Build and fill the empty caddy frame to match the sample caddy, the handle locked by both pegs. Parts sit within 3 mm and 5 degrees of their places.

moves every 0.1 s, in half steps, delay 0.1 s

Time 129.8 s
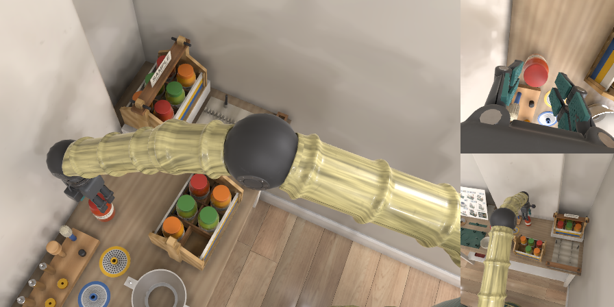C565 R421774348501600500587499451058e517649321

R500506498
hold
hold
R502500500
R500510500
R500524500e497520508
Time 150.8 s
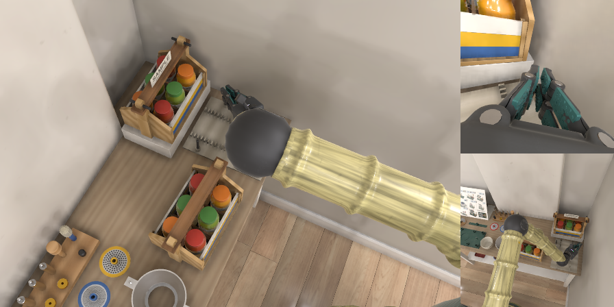C565 R510787438451538578585501553007e517663332

R500464498
R497452494493498493500e505444485
R490452485484494484500
R483458474480492478500
R478464464475492474500
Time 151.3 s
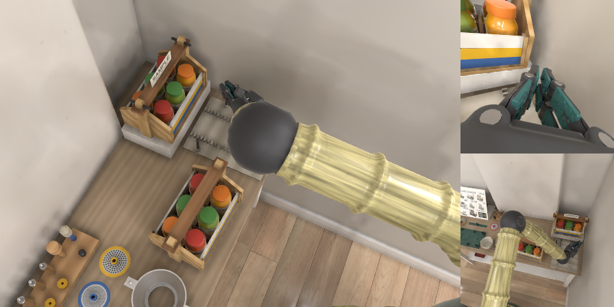C565 R509778435452547574583498555007e519647328

R476468460473490473500
R473472457473490473500
R473474457473490473500
R473476455473490473500
R473478453471490473500
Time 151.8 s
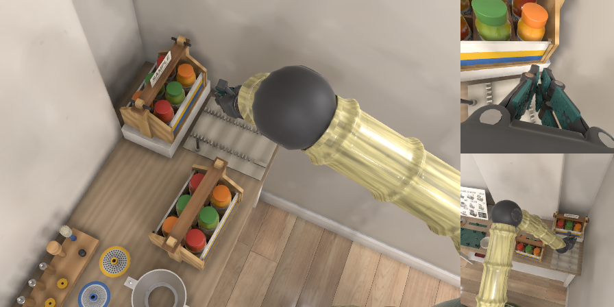C565 R502770424462573556577492563007e530622330

R471478453471490473500
R471478453473490473500
R471480451473490473500
R471482451473490473500
R471482451473490473500
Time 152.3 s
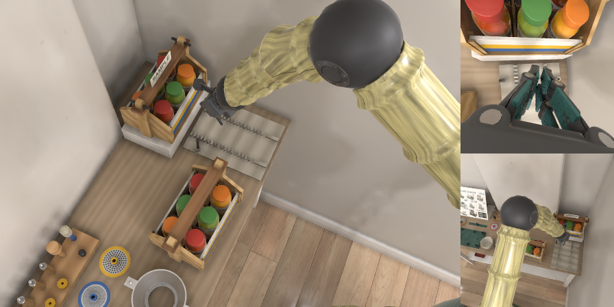C565 R495765410479592533568489572007e548608347

R471484451471490475500
R471484449471492475500
R473486449473492473500
R472488447473490473500
R472490445471490473500e500540536
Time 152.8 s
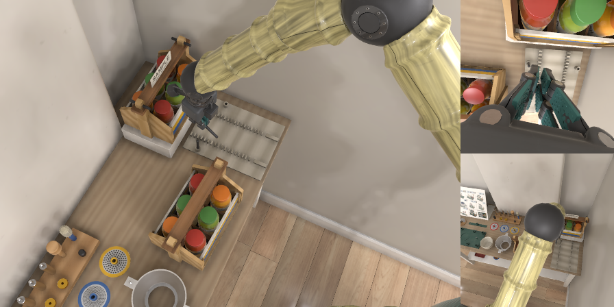C565 R488761398500599512560491579007e556609358

R474492444471492475500e489546529
R476500446473492475500e478550516
R478504446475492474500e469556511
R485510453478492478500
R496516466482494484500
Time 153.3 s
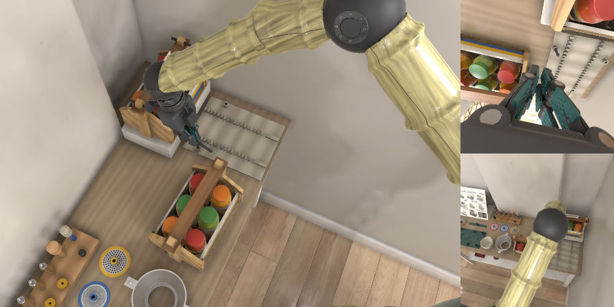C565 R482759384524596489552497586007e551621364

R504520481489496489500
R507516491
R503510494
R502504496
R500500498
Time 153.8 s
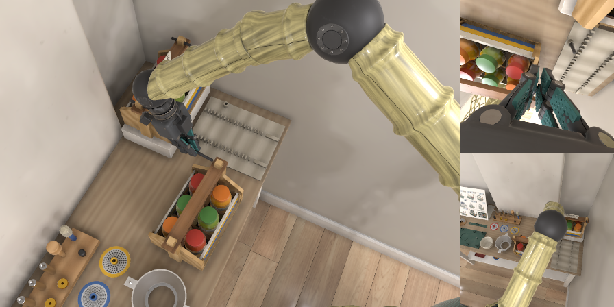C565 R482764379533593482549500587007e548628365

hold
hold
R504502498500498498500
R507502493
R511502491
R515500490
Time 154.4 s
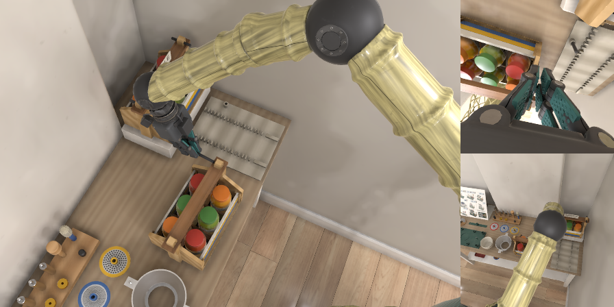C565 R483764378534592482548500588007e548628365

R523500488
R528500483498498498500
R532500481
R530500483500500500500
R523498488
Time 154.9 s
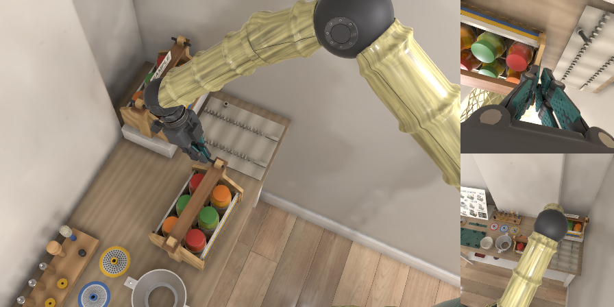C565 R491764374534592482547500588007e551623365

R515498490
R508500495
hold
hold
hold
hold
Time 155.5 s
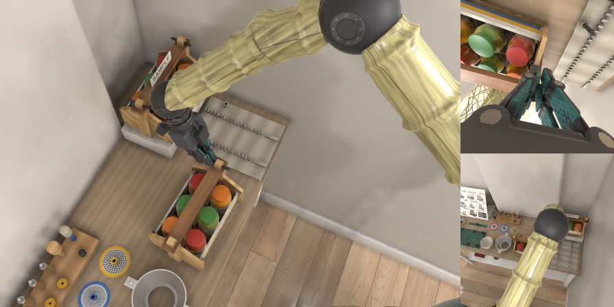C565 R493764373534592482547500588007e552622364

hold
R500498500500500500515
hold
hold
R500500498
R494486503502500502500
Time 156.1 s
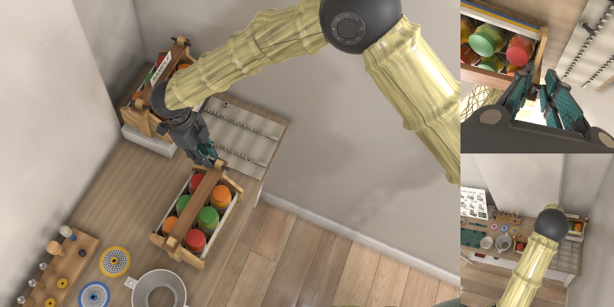C565 R493764373534592481547500588022e552622364

R485462510503500506500
R482456520507500513500
R487476528513500525500
R491498533517500532500
R494510535518500534500
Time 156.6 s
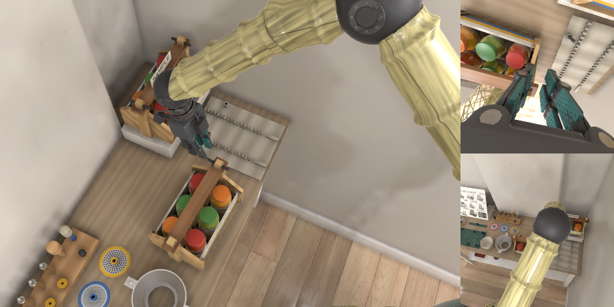C565 R489758379518598490547500588022e558613364

R495516533520500534500e526474503
R495518531520500534500e518478498
R497520530520500534500
R497522530520500534500
R497522528520500534500
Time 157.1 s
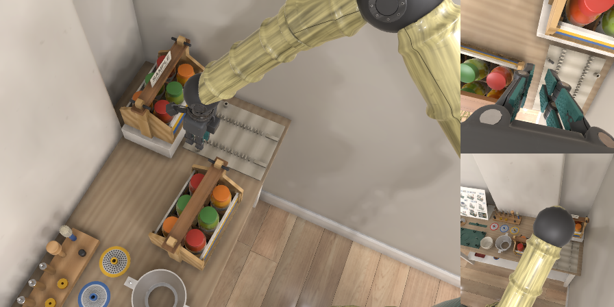C565 R488763387490599505547500588022e561608363

R497524528520500534500
R499526526518500534500
R498526522520500534500
R498526522520500534500
R498528518520500534500
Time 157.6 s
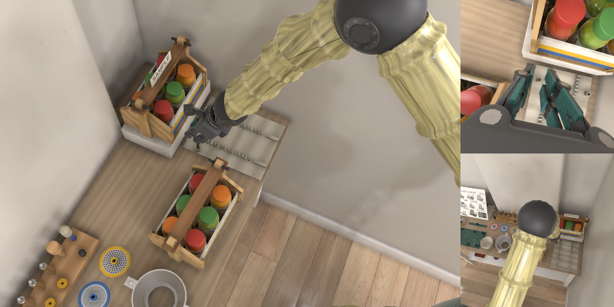C565 R487770395456587523547500588022e549610350

R500530516520502534500
R499532514520502534500
R499530510517500530500
R501526506512500523500
R502520502509500513500
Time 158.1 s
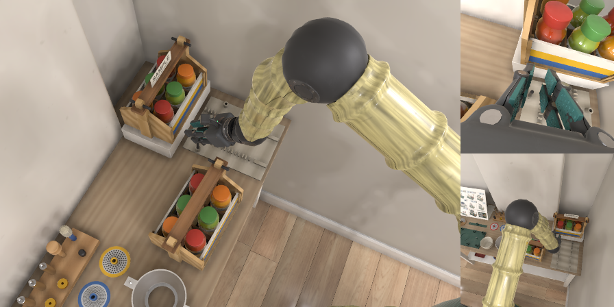C565 R487778399435568535548501588022e535624343

R500516500505500506500
R500512498
hold
hold
hold
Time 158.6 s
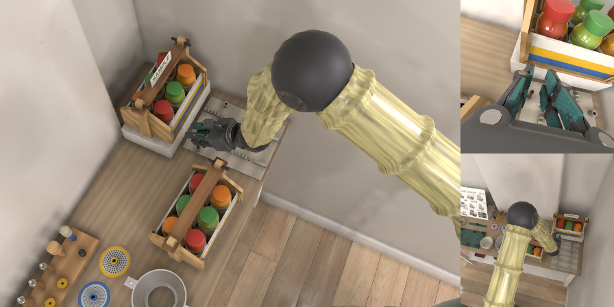C565 R487780399433565536548500588022e533627342

hold
hold
R500514500500500502500
R500528498
R500530498
R500522500
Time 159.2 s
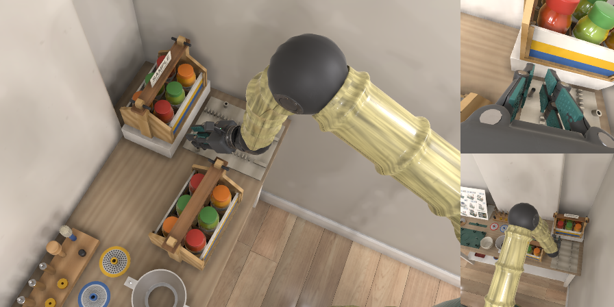C565 R487784398433565536548501588022e532630343

R500514500
R500510498
hold
hold
hold
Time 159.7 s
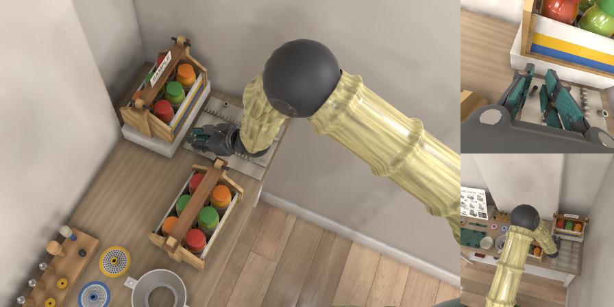C565 R487787398433565536548500588022e531634344

R502498500
hold
hold
R500500500500500500478
hold
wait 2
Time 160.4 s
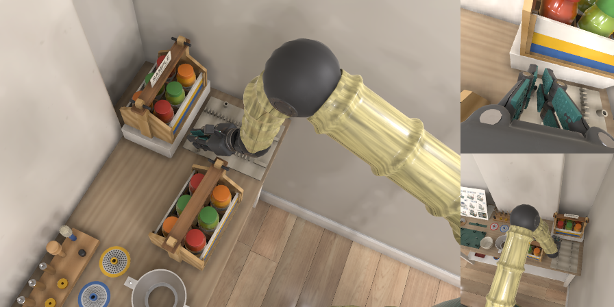C565 R487787399433565536548500588007e531634344

R500488498
R500466498
R497448494497500492500
R493440489490500481500
R486440477485500473500
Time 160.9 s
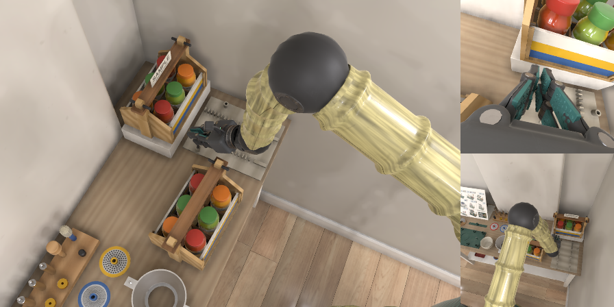C565 R487779398435568535548500588006e535623342

R478444464483500468500
R473450455480500466500
R469456449480500466500
R464462445481500468500
R462468442481500468500
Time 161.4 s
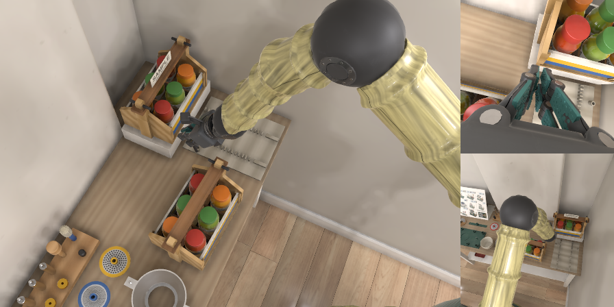C565 R481767388456586524548500588006e545608342

R463472437480500466500
R461474436480500466500
R461478436481500468500
R461482436481500468500e490530519
R461486436481500468500e479540512
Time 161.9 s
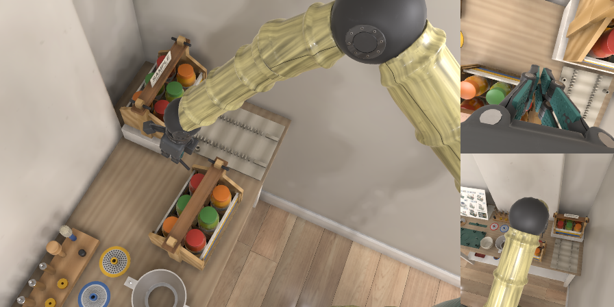C565 R470759370487599507548500588006e549608349

R463490433481500468500e468546503
R463490432481500468500e459550494
R462492430480500466500e453558489
R464498429482500466500e448566483
R464502429483500468500
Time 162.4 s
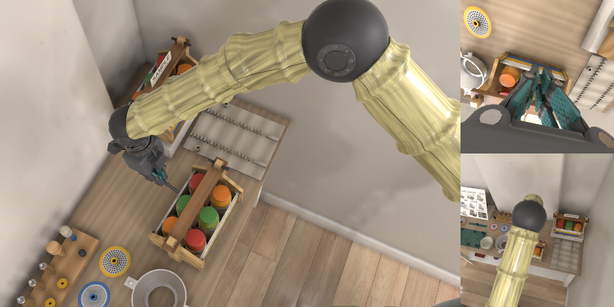C565 R461756354515598491548500588006e541619348

R467506431481500468500
R468508429481500468500
R475518430481502468500
R481528434483502468500
R491532449485500473500
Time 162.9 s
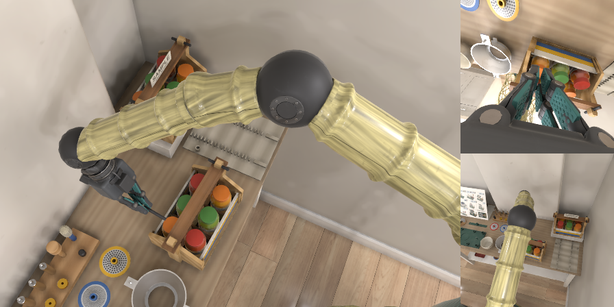C565 R452758333546585474549500587006e524645339

R501532468490500481500
R508526481493500489500
R509518491
R504510496
R502506498
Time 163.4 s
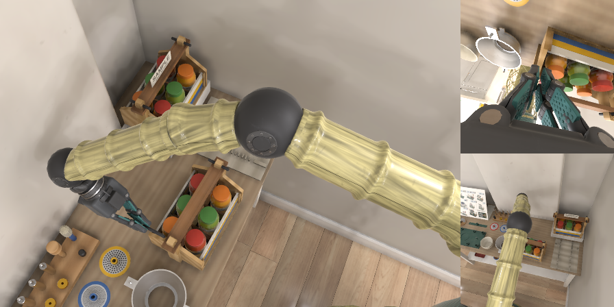C565 R453765327556576469548500588006e521655337

hold
hold
hold
R504502498500502498500
R508504495
R514502495
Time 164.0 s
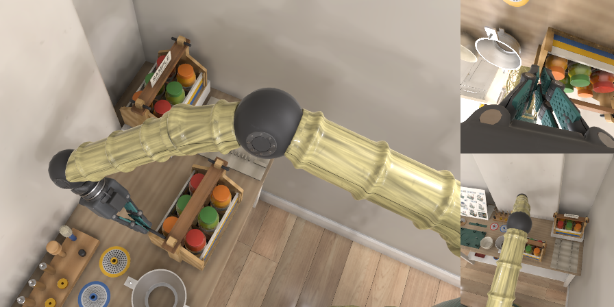C565 R453766327557576469549500587006e521655337

R517500492498500500500
R523498488
R528498483
R530498481
R528500483
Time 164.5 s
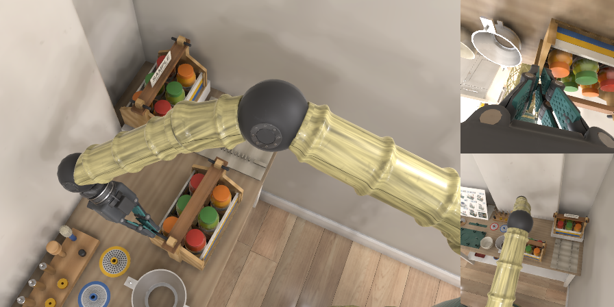C565 R459766324557576468549500587006e522650338

R521498488
R515500492
Re505498508
R502498498
hold
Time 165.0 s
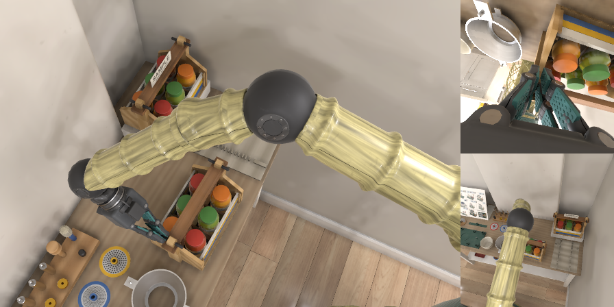C565 R464766321557576468549501587006e524646339

hold
R500500500500500500540
R500500500500500500540
R500500500500500500540
R500500500502500500530
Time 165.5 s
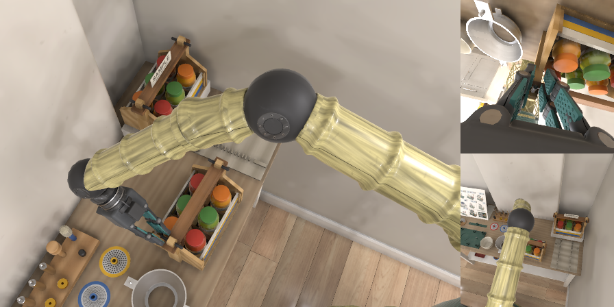C565 R464766321557576468549501587043e524646339

hold
R500500500500500500500
R498496500
R487474507
R477450512
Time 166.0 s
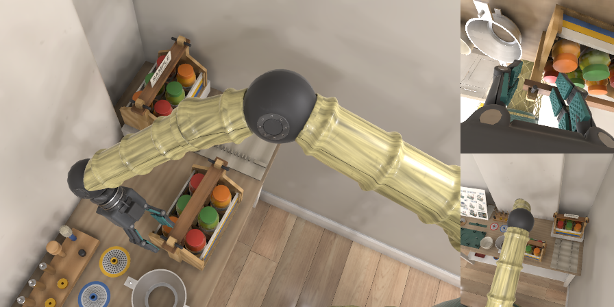C565 R463765321557576468549500587060e524645339

R481424510
R492408503
R500404500
R502412500
R500432500
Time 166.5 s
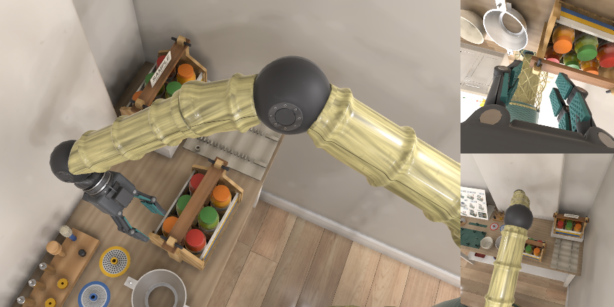C565 R460743323556576468549500587060e529632338

R500456500e513478507
R500474498e509490507
R500484500e504494502
Re500498500
hold
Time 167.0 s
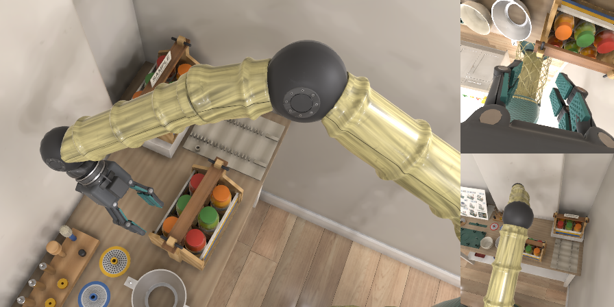C565 R460733323557576468549500587060e531628338

R500500500
R500500500
hold
hold
hold
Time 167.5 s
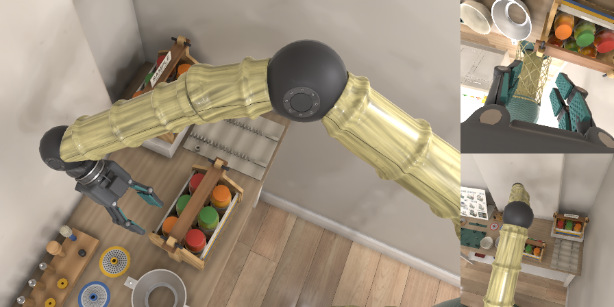C565 R460733323557576468549500587060e531628338

hold
hold
hold
hold
hold
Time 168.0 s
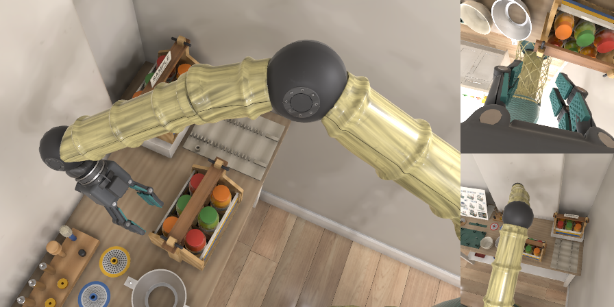C565 R460734323557576468549500587060e531628338

done
